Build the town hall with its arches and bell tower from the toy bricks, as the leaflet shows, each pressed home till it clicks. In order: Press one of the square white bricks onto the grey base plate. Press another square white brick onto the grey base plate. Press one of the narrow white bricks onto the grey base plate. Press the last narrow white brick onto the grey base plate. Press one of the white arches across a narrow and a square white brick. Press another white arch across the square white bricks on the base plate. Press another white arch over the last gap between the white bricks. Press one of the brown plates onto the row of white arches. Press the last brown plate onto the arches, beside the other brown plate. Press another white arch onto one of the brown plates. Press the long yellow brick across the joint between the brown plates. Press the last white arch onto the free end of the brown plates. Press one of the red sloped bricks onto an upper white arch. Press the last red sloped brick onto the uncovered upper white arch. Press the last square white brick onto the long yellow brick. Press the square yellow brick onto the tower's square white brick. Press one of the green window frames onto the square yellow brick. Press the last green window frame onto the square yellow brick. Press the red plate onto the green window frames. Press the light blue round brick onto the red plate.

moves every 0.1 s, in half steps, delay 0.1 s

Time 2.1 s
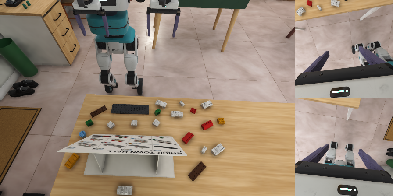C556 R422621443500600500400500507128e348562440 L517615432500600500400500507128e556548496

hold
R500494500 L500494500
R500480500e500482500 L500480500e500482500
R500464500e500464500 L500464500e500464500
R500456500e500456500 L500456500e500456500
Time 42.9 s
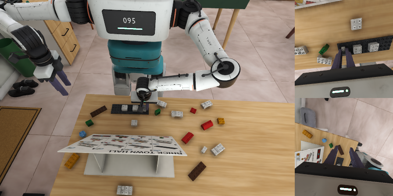C556 R401633350500600500492500600049e345570401 L493681351501599516400500504014e563588332

hold
hold
hold
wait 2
L504480498
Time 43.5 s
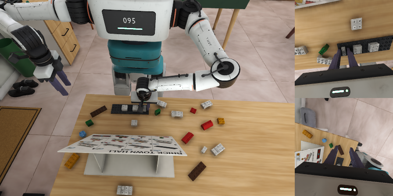C556 R401633350500600500492500600049e345570401 L493681351501599516400500504025e563588332

L509462494500498500500
L521450483499492502500
L536448471497486501500
L553454456497482501500
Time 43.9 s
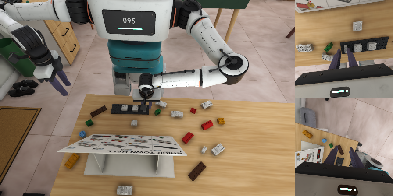C556 R401633350500600500492500600049e345570401 L497672348500599515400500500025e567584333

L565462447497478501500e568466531
L571474441497476498500e570470535
L575484439495474497500e564478538
L576492438495474497500
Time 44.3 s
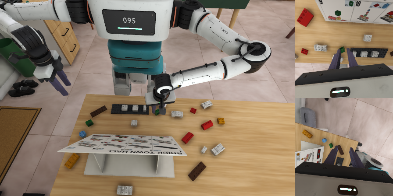C556 R401633350500600500492500600049e345570401 L511665337497599512402500483025e582576339

L577496436494474498500
L578500437495472497500
L577502436495472497500
L576504438495472497500
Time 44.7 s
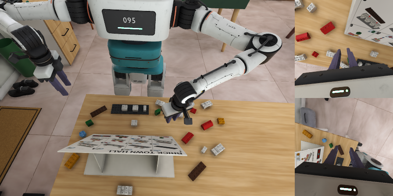C556 R401633350500600500492500600049e345570401 L529664322497600508407500462025e594575348

L577504439495472497500
L577506439495472497500e520496521
L576508438495474497500e511496512
L577508436495476497500e506498506
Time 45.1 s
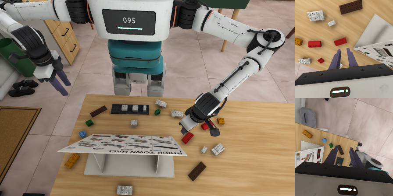C556 R401633350500600500492500600049e345570401 L546665309497600504418500443025e600575354

L576510438495476497500
L571512444495478497500
L561514452498482496500
L546518464498488496500
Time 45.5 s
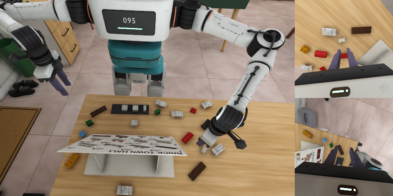C556 R401633350500600500492500600049e345570401 L562668296499600501429500430025e601575355

L529520474498494499500
L514514486
L505504496498500499500
hold
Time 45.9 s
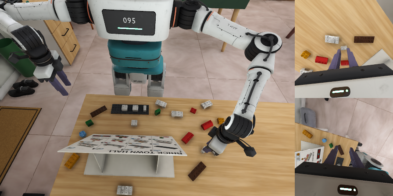C556 R401633350500600500492500600049e345570401 L568671291500600501432500427025e599577354

hold
L500500500500500500523
hold
hold
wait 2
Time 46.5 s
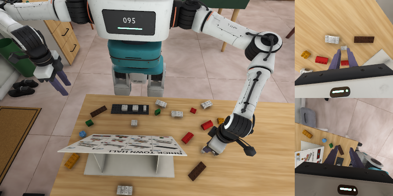C556 R401633350500600500492500600049e345570401 L568671291500600500432500427033e599577354

hold
hold
hold
L498516499
L498534499
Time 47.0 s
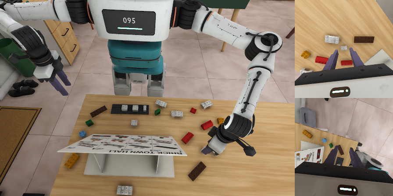C556 R401633350500600500492500600049e345570401 L568671291500600500432500427048e599577354

L500544500
L500544500
L500534500
L500524500
